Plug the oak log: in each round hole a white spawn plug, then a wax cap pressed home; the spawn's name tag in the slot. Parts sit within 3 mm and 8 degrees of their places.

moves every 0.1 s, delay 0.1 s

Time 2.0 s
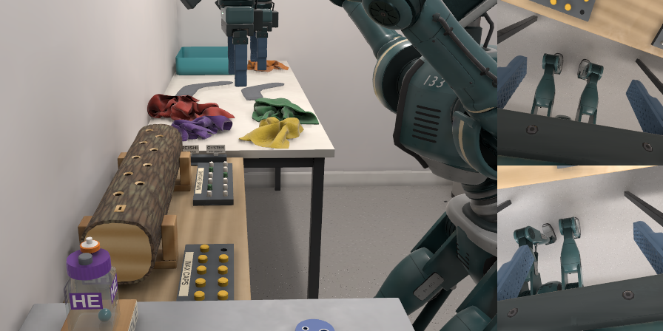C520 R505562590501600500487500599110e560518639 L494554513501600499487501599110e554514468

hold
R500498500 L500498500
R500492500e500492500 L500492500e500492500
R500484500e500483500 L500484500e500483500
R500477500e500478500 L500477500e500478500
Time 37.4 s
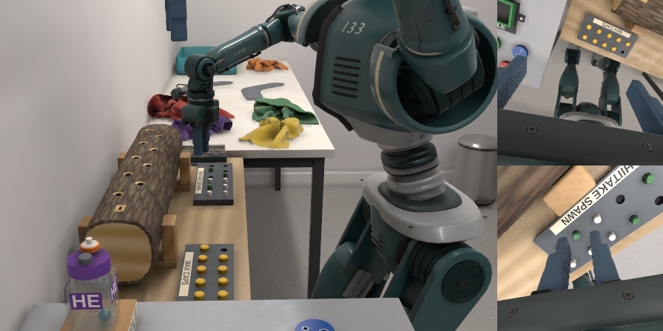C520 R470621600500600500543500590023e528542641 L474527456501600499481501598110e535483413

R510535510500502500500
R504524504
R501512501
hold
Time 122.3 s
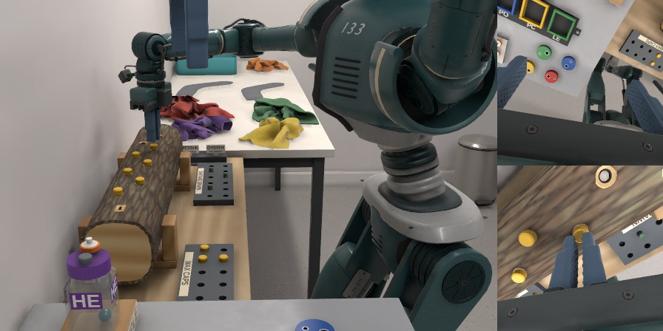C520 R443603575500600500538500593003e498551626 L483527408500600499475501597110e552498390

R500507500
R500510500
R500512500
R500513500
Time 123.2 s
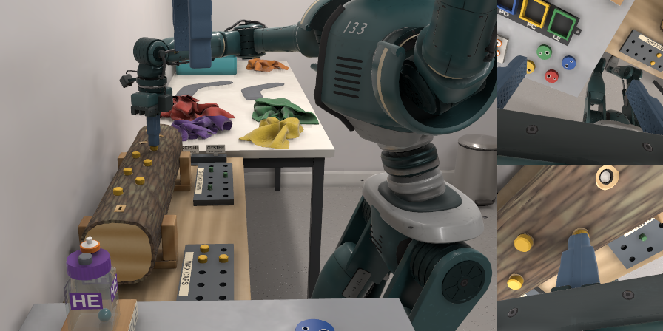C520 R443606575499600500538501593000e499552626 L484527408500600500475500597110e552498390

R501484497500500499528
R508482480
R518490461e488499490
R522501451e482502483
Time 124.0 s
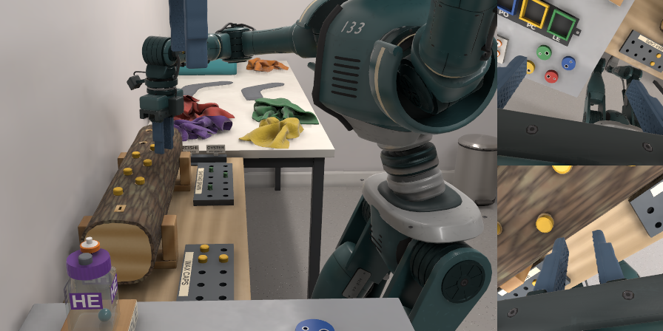C520 R454604552499600500538500593028e490553617 L483527408500600499475501597110e552498390

R521512452
R521515453
R520516454
R520518454
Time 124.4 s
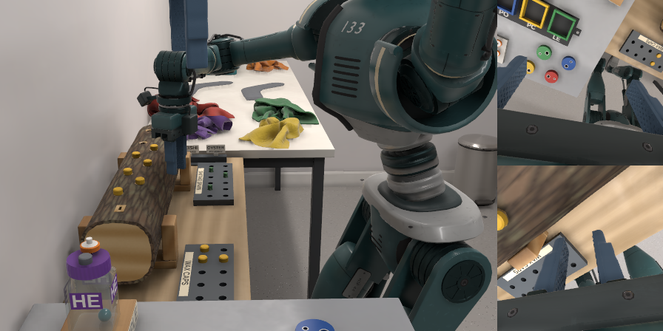C520 R463608531500600501538500593028e481559604 L483527408500600499475501597110e552498390

R520522455
R519525457
R517529459
R516534464
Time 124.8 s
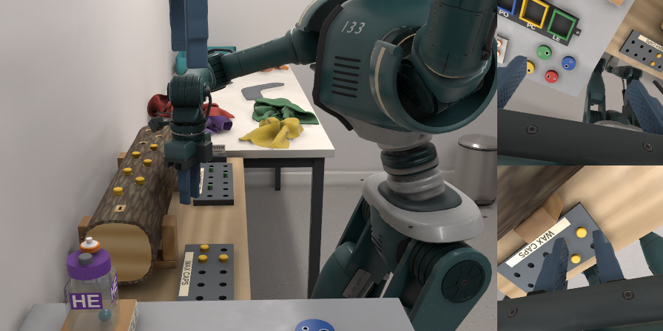C520 R471617512500600501538499593028e476566587 L483527408500600499475501597110e552498390

R513537470499500500500
R508533481
R504525491
R501513497
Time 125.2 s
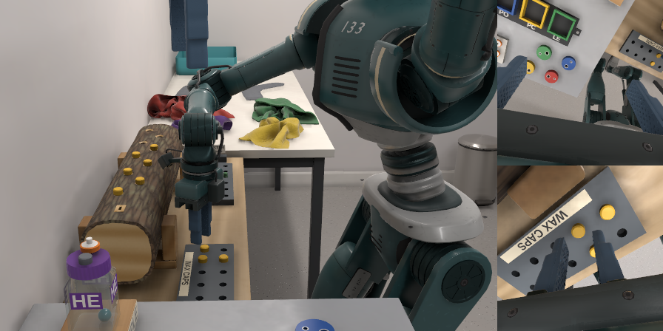C520 R477632500500600500538500593028e477574575 L483527408500600499475501597110e552498390

hold
hold
hold
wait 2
R499499501
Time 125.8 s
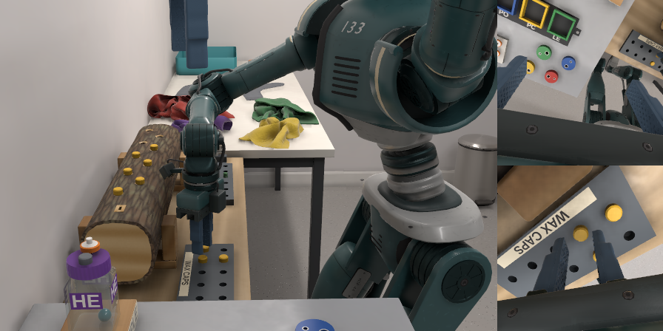C520 R477635499500600500538500593028e477575574 L483527408500600499475501597110e552498390

hold
hold
hold
R500509500
R501518499
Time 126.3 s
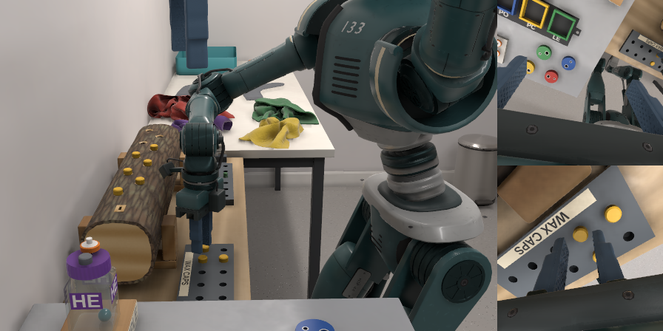C520 R477635499500600500538500593028e477575574 L483527408500600499475501597110e552498390

R501517499
R501509500500500500483
R499504501500500500500
R500503500
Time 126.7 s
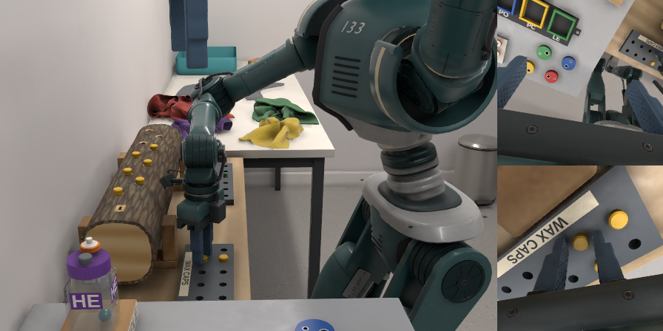C520 R477641499500600500538500593028e478577574 L483527408500600499475501597110e552498390

R500502500
R500502500500500500491
R500502500500500500491
R500500500500500500492
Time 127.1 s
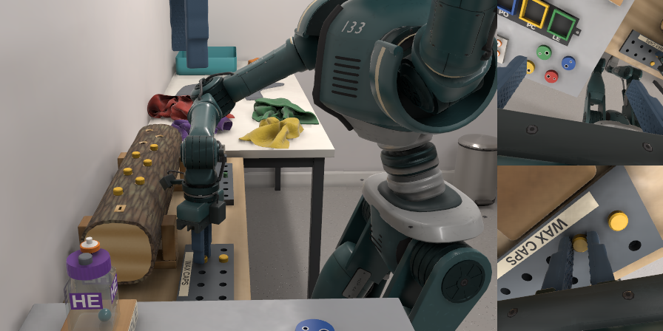C520 R477641499500600500538500593017e478577574 L483527408500600499475501597110e552498390

R500491500
R499479502
R495465511
R490458522
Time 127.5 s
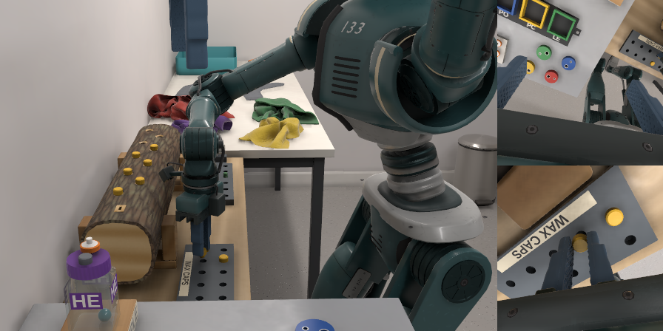C520 R477635500500600500538500593017e478576574 L483527408500600499475501597110e552498390

R485458532
R483462538
R481466541
R480469543
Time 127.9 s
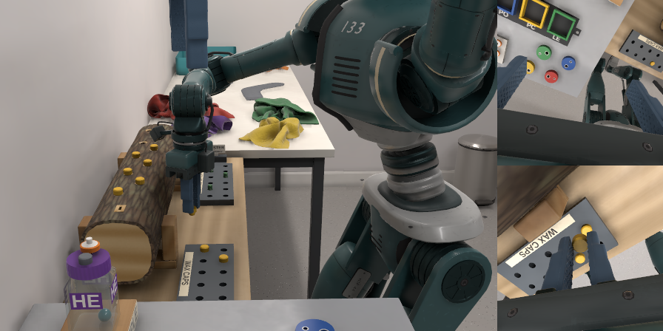C520 R470618514500600500538501593017e476566587 L483527408500600499475501597110e552498390

R479473545
R478475546
R478478546
R478480547
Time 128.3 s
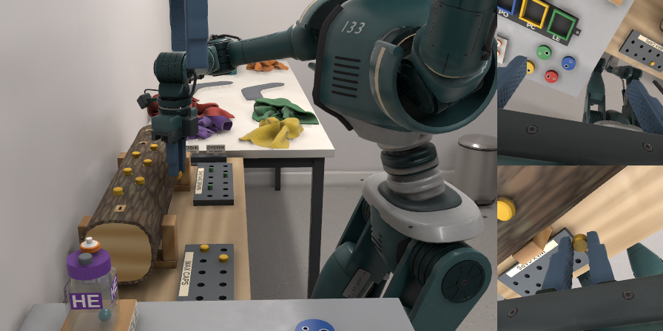C520 R461607533500600499538501593017e480558603 L483527408500600500475501597110e552498390

R477483549
R476486550
R476490550
R476493550
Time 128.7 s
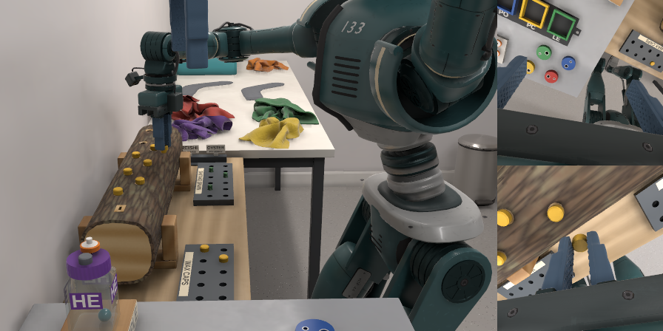C520 R451600553500600499538500593017e489552616 L483527408500600499475501597110e552498390

R476495551
R476498551
R476502551
R477506549
